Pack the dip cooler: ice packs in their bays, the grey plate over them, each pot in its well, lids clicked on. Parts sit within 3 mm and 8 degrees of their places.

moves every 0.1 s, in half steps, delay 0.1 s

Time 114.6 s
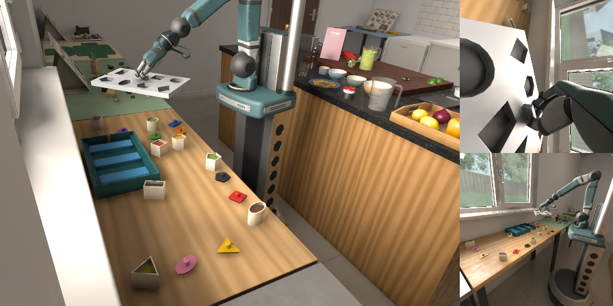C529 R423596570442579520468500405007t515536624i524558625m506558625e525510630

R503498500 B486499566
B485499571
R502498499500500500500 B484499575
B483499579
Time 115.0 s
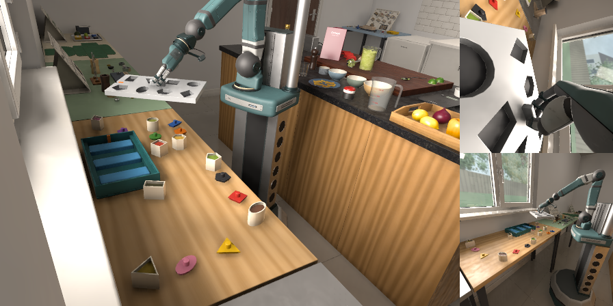C529 R442596554440579508487500401007t515536624i524558625m506558625e531510633

B482499581
B482499584
B482499586
B482498586
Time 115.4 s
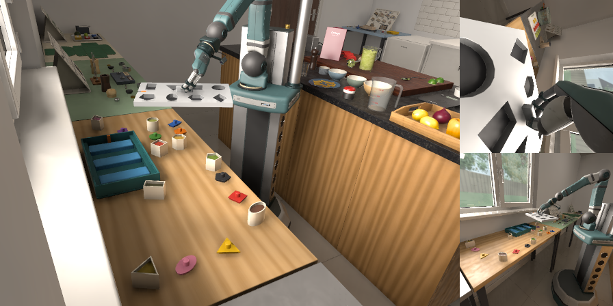C529 R470596540439579493511500401007t515536624i524558625m506558625e538510638

B482498586
B482498584
B482498582
B483498580
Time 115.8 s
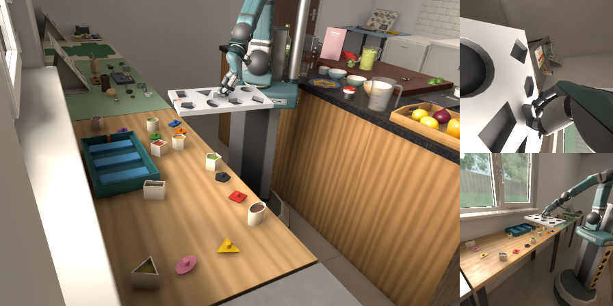C529 R503596533443579478536500407007t515536624i524558625m506558625e543510644

B484499578
B484499573
B485499570
B486499565
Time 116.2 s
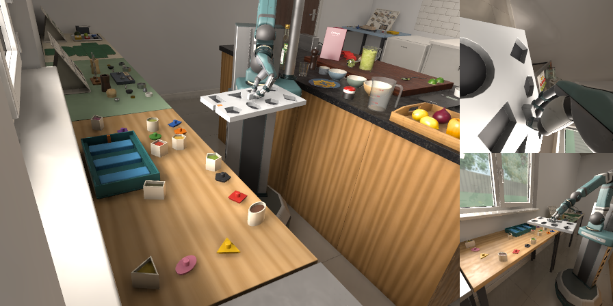C529 R533596534450579466557500418007t515536624i524558625m506558625e546510652

B487499560
Rt501515495m499492497 B488499554
B490499548
R500500500 B492499541
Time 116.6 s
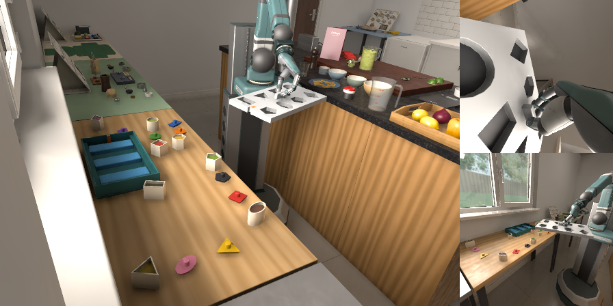C529 R556596540457579457571500429007t515536624i524558625m506558625e547510658

R499500498 B493499535
B494499528
B496499520
B497499512
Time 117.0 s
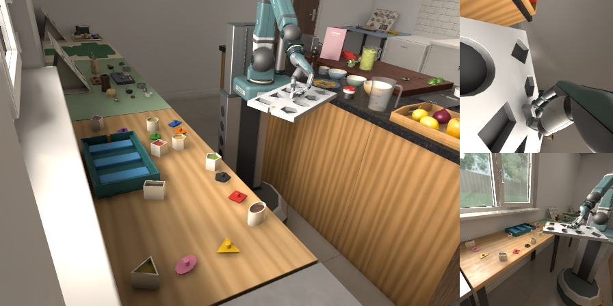C529 R569596545462579453578500437007t515536624i524558625m506558626e548510661

R499498498 B500499505
B506499502
B517499503
R500502497 B529500507
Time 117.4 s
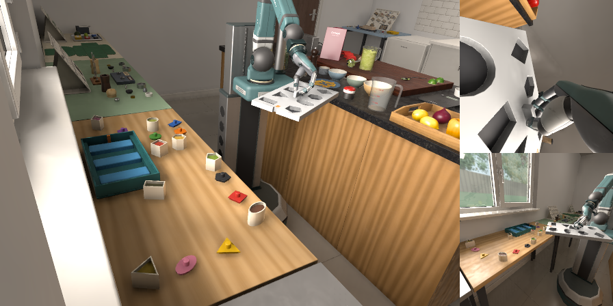C529 R571596545463579452579500439007t515536624i524558625m506558626e548510661

B540500512
B549500513
B556500513
B562501515
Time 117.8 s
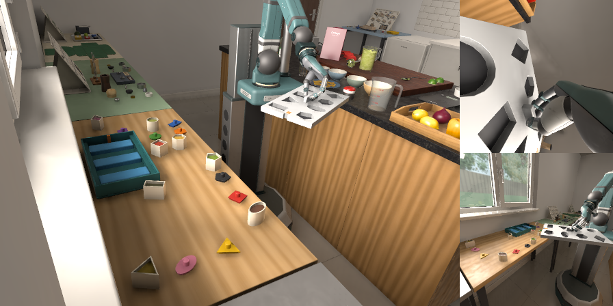C529 R579596531463579451580500440007t515536624i524558625m506558626e554510646

B565501516
B566501514
B564501514
B560501513
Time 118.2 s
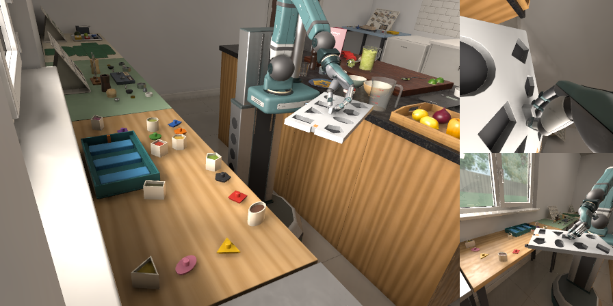C529 R595596507465579450582500443007t515536624i524558625m506558626e566510622

B553501511
B545501510
B536501508
B524501504
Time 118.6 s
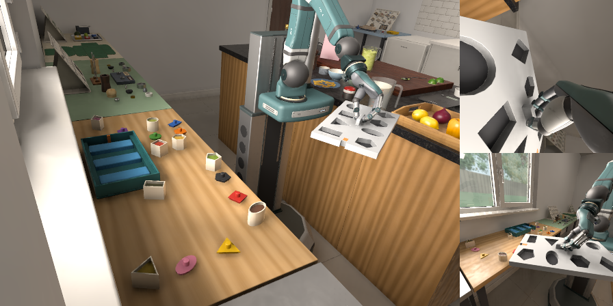C529 R610596487467579449584500446007t515536624i524558625m506558626e577510601

B512501501
hold
hold
hold
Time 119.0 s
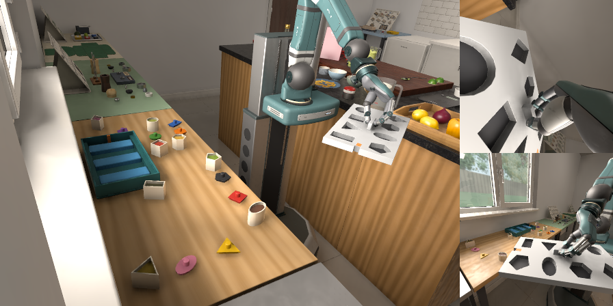C529 R615596482467579448585500447007t515536624i524558625m506558626e581510595

hold
hold
hold
hold
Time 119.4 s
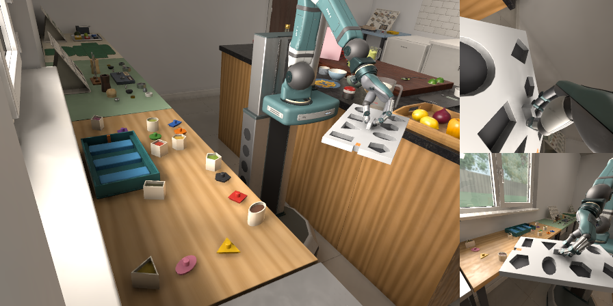C529 R614596482467579448585500447007t515536624i524558625m506558626e580510596

R480498503500504500500 B500500500
R456498506500510500500
R429498509500516500500
R408498512500522500500
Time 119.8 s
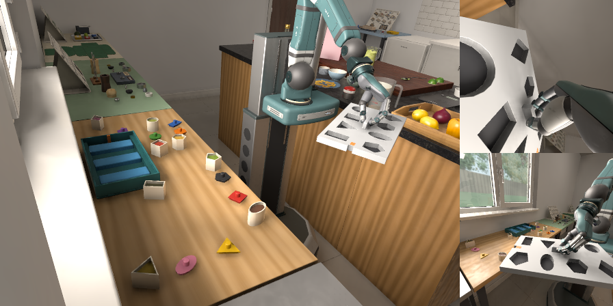C529 R610596483466579450583500444007t515536624i524558625m506558626e580510597

R397496513500526500500
R390496514500528500500
R388496512501528502500
R387498513501530502500
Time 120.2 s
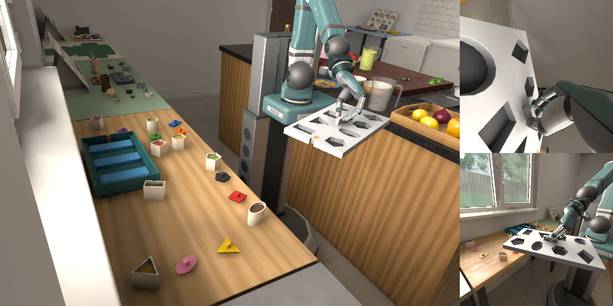C529 R590596486458579456571499430007t515536624i524558625m506558626e580511605

R387496513498530501500
R387496513500530503500
R386496512501530502500
R386496512501530502500
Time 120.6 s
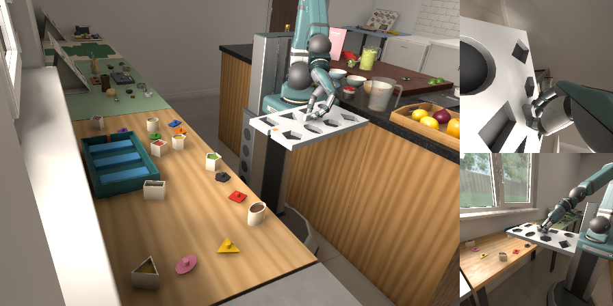C529 R567596490449579466555500417007t515536624i524558625m506558626e582511608

R386498512501530502500
R385498514498530501500
R385496514498530501500
R385496514501528502500
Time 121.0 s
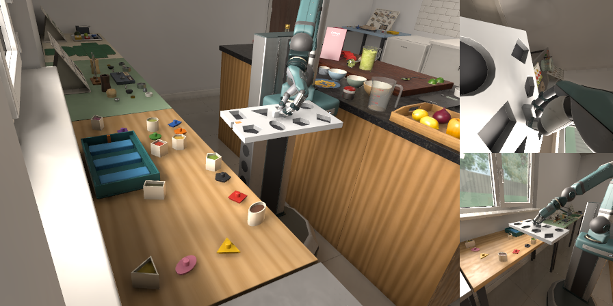C529 R544595492444580478536500407007t515536624i524558625m506558626e585511604

R384496516501528502500t502515495m500492496
R384496516500526503500
R385496514500526503500
R387496516500524500500
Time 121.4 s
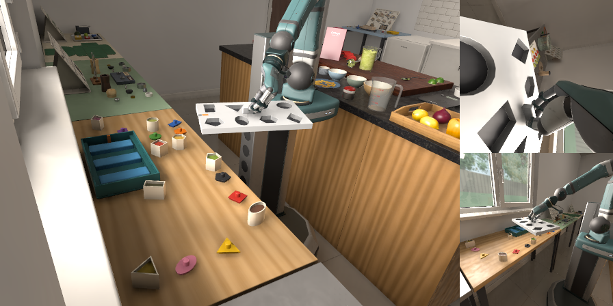C529 R521595496440580490517500401007t515536624i524558625m506558625e583510597

R388496515500524500500
R394498516500522503500
R415498514500516503500
R441498512500510503500
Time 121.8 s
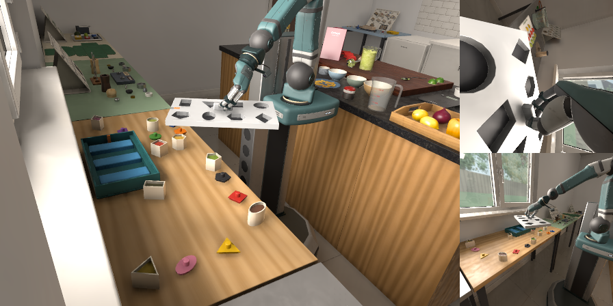C529 R499595499440580500500500400007t516536624i524558625m506557625e577510589

R469498506501506502500
R488496504
hold
hold
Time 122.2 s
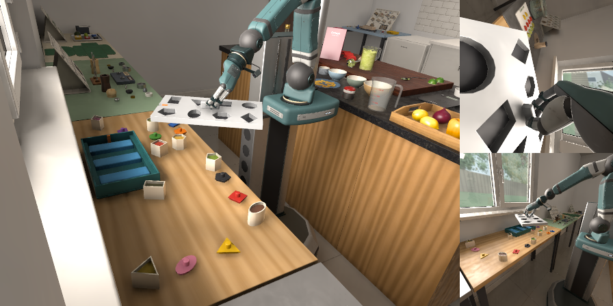C529 R491595500439579504495501400007t516536624i524558625m506557625e574511586

hold
hold
B503500500
B510500500
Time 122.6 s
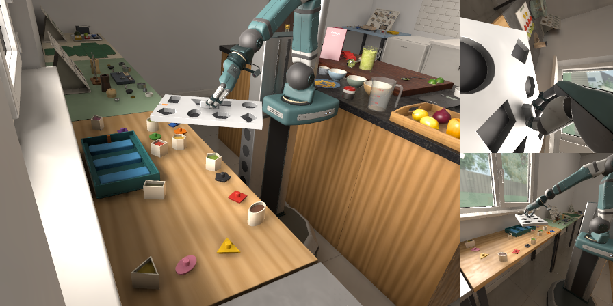C529 R491594501439579504495501400007t516536624i524558625m506557625e574511586

B521500499
B533500498
R502500496 B544500497
B552500497
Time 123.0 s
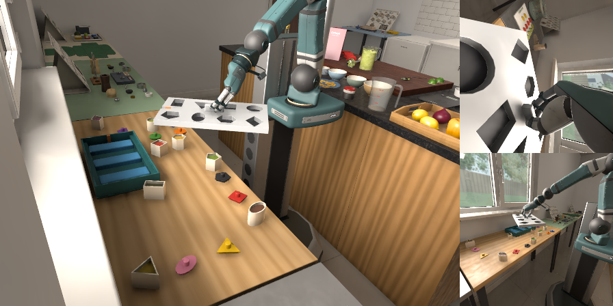C529 R496594491439579504495500400007t516536624i524558625m506557625e578511579

B558500496
B563500496
B566500496
B568500497
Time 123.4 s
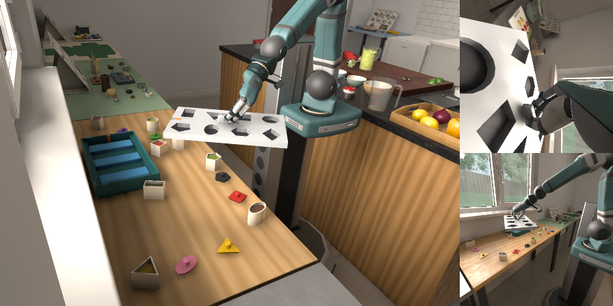C529 R507594469439579504494500400007t516536624i524558625m506557625e589511557

B566500497
B561500497
B556499497
B549500498
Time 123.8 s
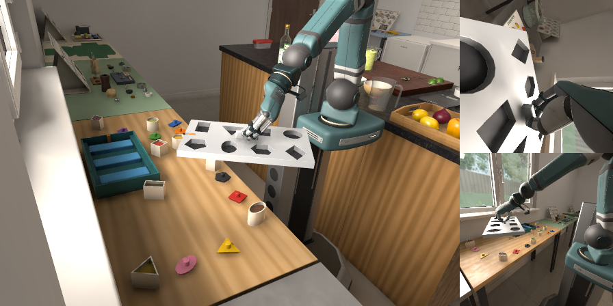C529 R519595446439579505493501400007t516536624i524558625m506557625e602511532

B540500500
B529500499
B518500498
B508500499
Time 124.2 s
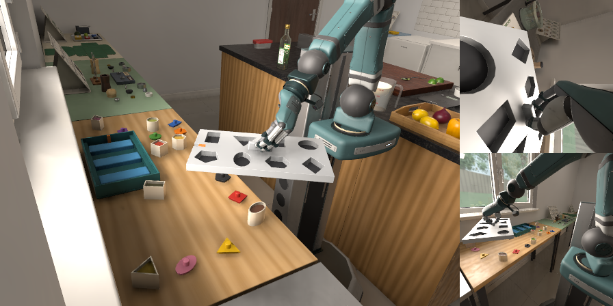C529 R525595432439579505492501400007t516536624i524558625m506557625e610511517

Rt500515494i499493498 B505500494
B508500484
R502498499500500500500 B514499471
B521499458
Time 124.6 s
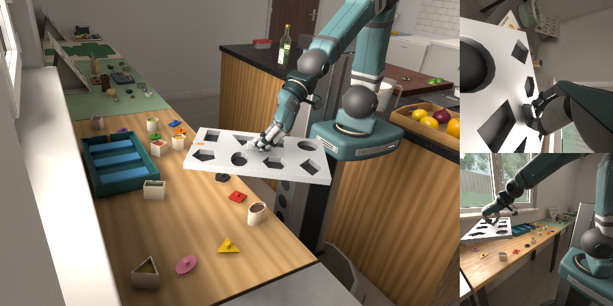C529 R523594432439579507489500401007t515536624i525558626m506558625e611511513

R500500500 B526498448
R500500500 B531498439
R498500501 B534498433
B537497428
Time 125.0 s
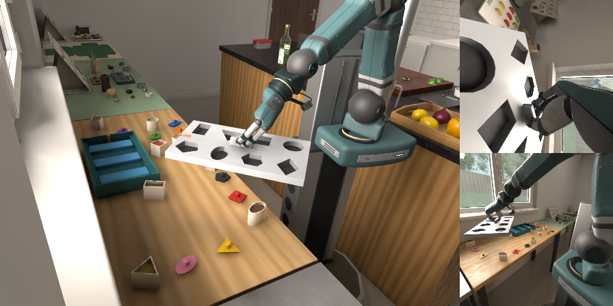C529 R512595437441579517473500404007t515536624i525558626m506557625e612511504

B539497423
B540497423
B539497424
B538497425
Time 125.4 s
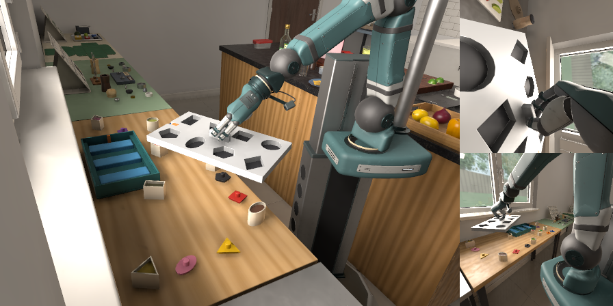C529 R498595447447579530451501413007t515536624i525558626m506558625e611511489

B536497429
B533498435
B529498445
B525498453
